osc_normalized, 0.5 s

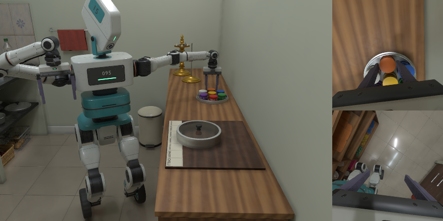R 300 -261 1024, 0 0 -100, 0 -100 0, 128. L -88 809 810, 0 0 -100, 43 90 0, 64. Base. Camera 1693 -283 1491, -86 35 -38, 38 92 -1

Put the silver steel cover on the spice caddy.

[0.000, 0.000, 0.000, 0.000, 0.000, 0.000, -1.00, 0.006, 0.003, 0.049, 0.000, 0.000, 0.000, 0.00, 0.000, 0.000, 0.000]
